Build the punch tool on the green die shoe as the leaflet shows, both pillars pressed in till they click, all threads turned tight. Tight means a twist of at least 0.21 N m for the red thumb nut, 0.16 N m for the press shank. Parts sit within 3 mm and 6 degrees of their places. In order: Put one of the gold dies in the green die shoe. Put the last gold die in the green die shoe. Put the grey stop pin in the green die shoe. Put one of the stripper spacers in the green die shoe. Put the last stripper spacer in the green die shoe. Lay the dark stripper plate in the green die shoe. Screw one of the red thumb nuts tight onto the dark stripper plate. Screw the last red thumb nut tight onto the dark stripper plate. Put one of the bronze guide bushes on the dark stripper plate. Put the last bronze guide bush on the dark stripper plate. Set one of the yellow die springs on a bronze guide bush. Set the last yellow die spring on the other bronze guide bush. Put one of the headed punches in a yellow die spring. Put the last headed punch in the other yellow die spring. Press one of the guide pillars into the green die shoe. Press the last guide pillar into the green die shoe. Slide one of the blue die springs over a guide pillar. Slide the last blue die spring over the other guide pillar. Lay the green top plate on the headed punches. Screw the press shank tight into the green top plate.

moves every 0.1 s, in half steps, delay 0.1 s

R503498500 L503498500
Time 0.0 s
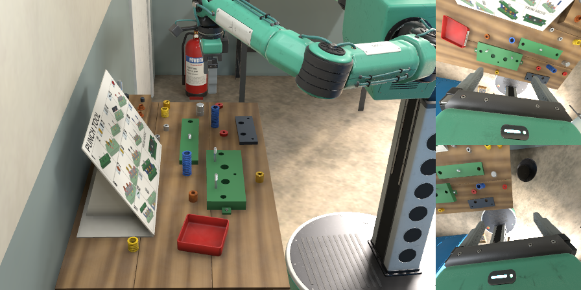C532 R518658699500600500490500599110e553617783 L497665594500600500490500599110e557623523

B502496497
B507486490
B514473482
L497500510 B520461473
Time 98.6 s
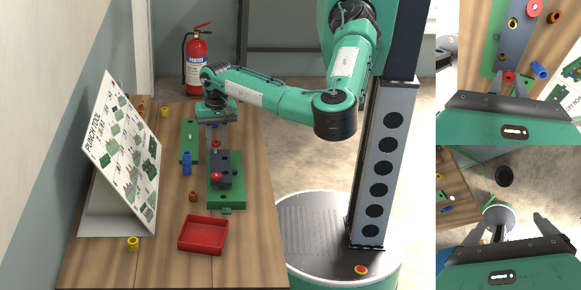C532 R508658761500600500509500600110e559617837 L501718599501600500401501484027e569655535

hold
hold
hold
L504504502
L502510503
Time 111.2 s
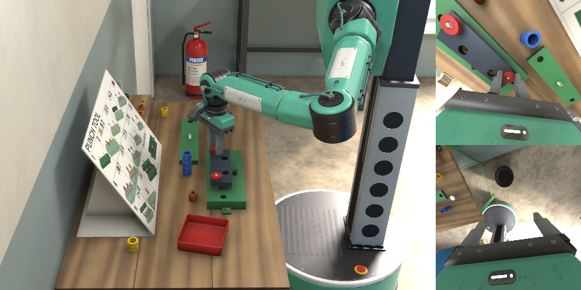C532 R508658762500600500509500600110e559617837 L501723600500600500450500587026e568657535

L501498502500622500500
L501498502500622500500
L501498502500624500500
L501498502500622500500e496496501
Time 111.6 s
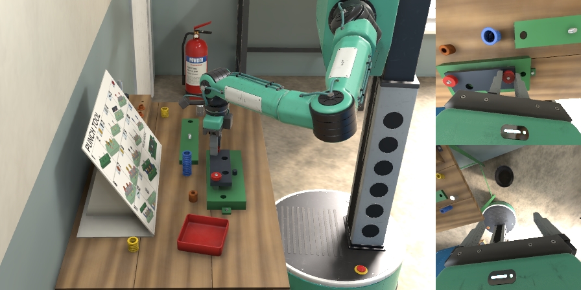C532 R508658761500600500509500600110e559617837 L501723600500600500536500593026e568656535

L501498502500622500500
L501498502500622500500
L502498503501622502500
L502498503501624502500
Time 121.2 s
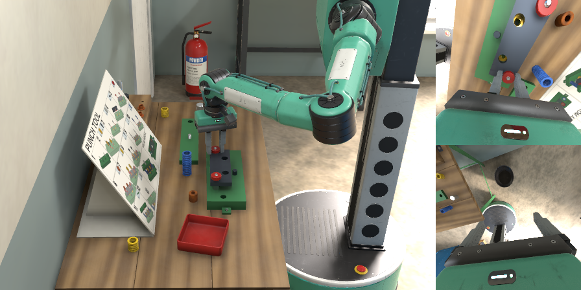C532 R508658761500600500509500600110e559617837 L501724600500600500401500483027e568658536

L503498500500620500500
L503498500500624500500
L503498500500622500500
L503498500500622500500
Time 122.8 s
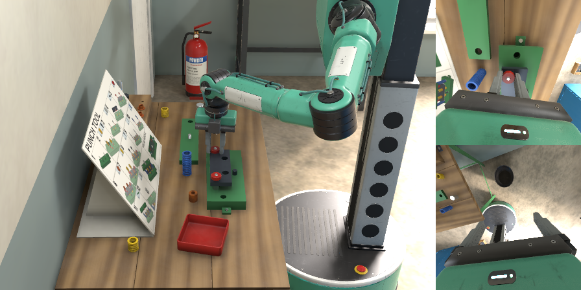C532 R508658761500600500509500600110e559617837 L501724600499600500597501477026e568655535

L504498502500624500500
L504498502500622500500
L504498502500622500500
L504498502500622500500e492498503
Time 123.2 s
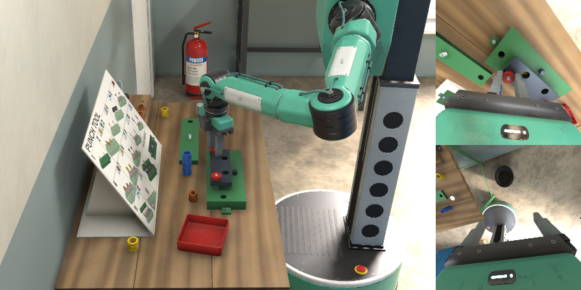C532 R508658761500600500509500600110e559617837 L501724600500600501542501409026e568655535

L503498500500614500500
L503498500500574500500
L503498500500530500500
hold
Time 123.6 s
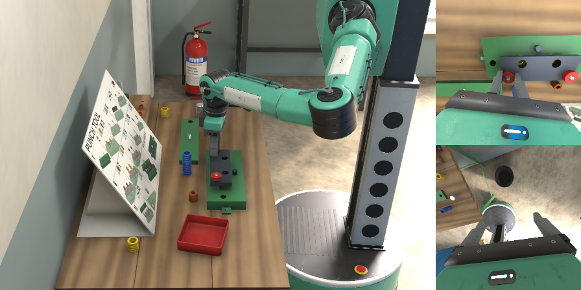C532 R508658762500600500509500600110e559617837 L501724600500600500480500402027e568654535

hold
L503498500500536500500
L503498500500564500500
L503498500500550500500
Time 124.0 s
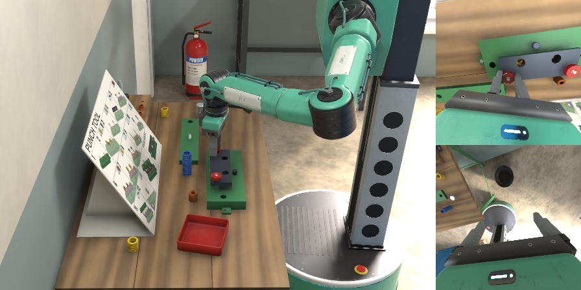C532 R508658762500600500509500600110e559617837 L501724600500600500464500407027e567654535

L501498502500520500500
hold
hold
L501498502498452501510
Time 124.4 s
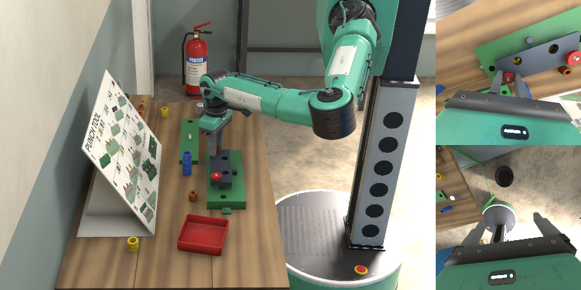C532 R508658761500600500509500600110e559617837 L501724600501600500451500413026e567655535

L501498502498402501500
L501498502500380500500e497498500
L503498500501380502500
L503498500498378501500
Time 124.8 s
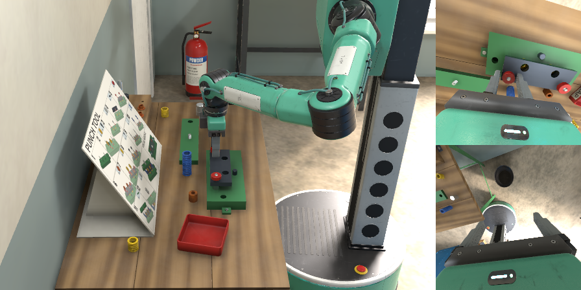C532 R508658762500600500509500600110e559617837 L501724600500600500516500401036e567655535

L503500500500380500500
L501498502500378500500
L500498500500396500464
L503498500500478500500
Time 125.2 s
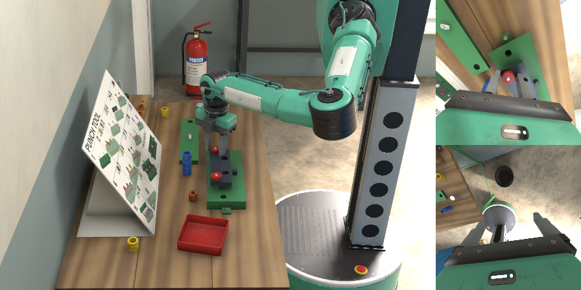C532 R508658761500600500509500600110e559617837 L501724600500600500586500449036e568655535

L503498500500566500500
L503498500500612500500
L503498500500612500500
L503498500500574500500
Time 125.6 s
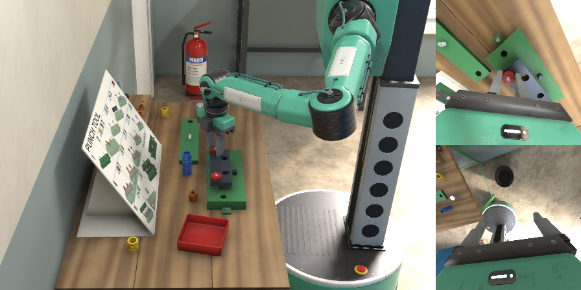C532 R508658761500600500509500600110e559617837 L501724600500600500557500418028e568655535

hold
hold
hold
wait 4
L502498499500550500500e496494501
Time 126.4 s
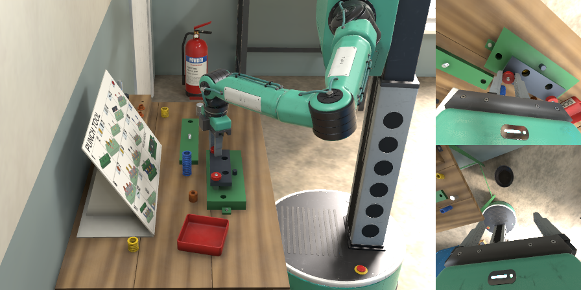C532 R508658762500600500509500600110e559617837 L501724600500600500538500407026e568655535

L502498499500590500500
L503498500500574500500
hold
hold
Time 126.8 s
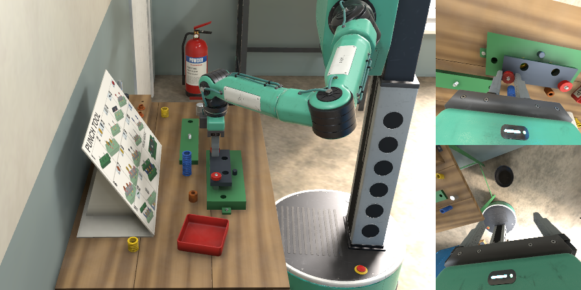C532 R508658762500600500509500600110e559617837 L501724600500600500498500400027e567654535

hold
L503498500500536500500
L503498500500564500500
L503498500500550500500
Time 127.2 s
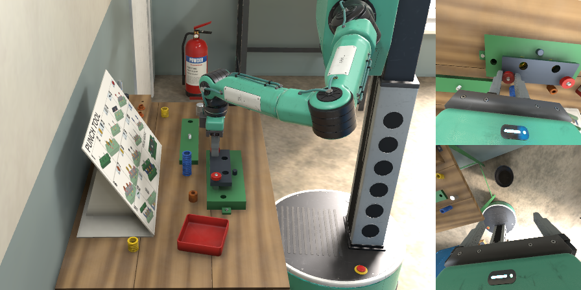C532 R508658762500600500509500600110e559617837 L501724600500600500486500401027e567654535

hold
hold
hold
L503498500501504502511
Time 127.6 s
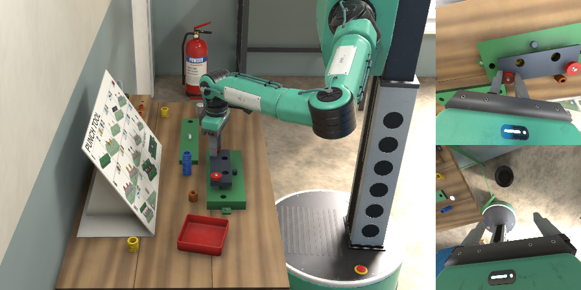C532 R508658761500600500509500600110e559617837 L501724600501600500466500406026e567654535

hold
hold
hold
L500488500
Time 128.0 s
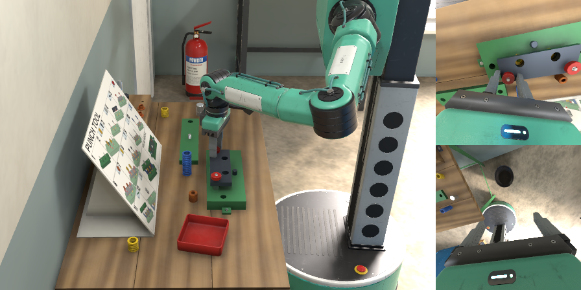C532 R508658761500600500509500600110e559617837 L501724600500600500465500406037e568654535

L498472501500498500500
L491450512500496500500
L476432528500492500500
L456434545500488500495
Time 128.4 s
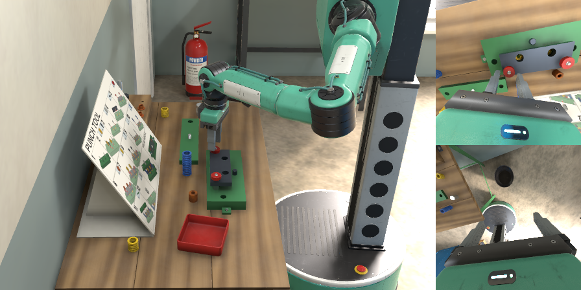C532 R508658761500600500509500600110e559617837 L500719600500600500466500406037e567653535

L438452558500488500500e415520540
L430474567499488498500
L425488570500488500500
L425498570498488501500
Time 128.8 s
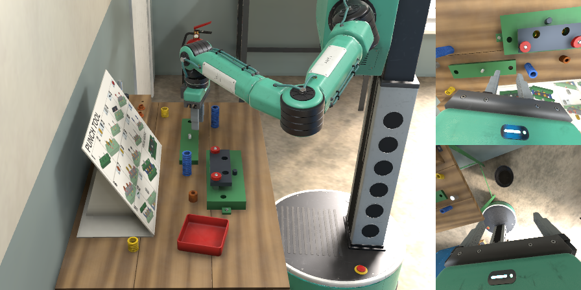C532 R508658762500600500509500600110e559617837 L486708614501600500476500403037e551657543

L427506569498488501500
L428510571501488502500
L427512569501488502500
L425514570500488503500
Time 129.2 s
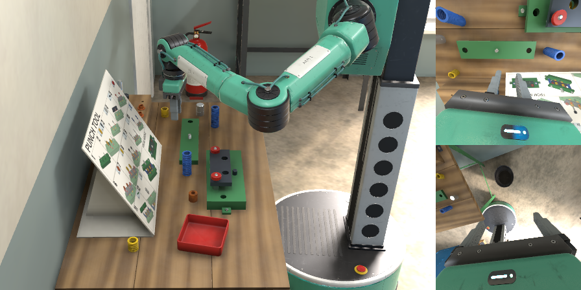C532 R508658762500600500509500600110e559617837 L470710629501600500484501401032e533663557

L425514570500486503500
L425516570501486502500
L427516569500488500500e443504587
L432516563498490501500e449500585
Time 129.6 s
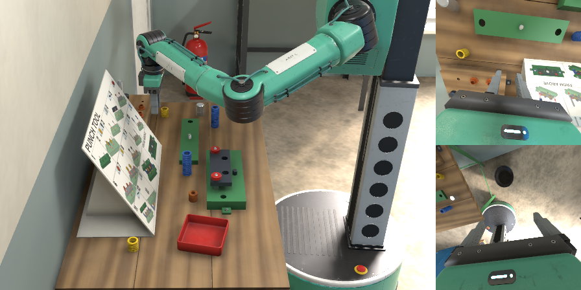C532 R508658762500600500509500600110e559617837 L453714644501600501494501400032e519667574

L440516554500490503500e459498575
L455520541501492502500e472506560
L474518522501494502500
L492516506
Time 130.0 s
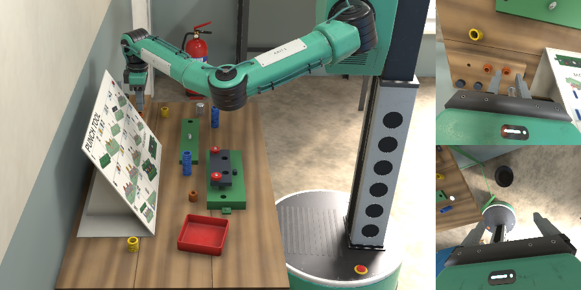C532 R508658762500600500509500600110e559617837 L441717655501600500501500400032e510667590

L500506500
hold
hold
hold
L502510499
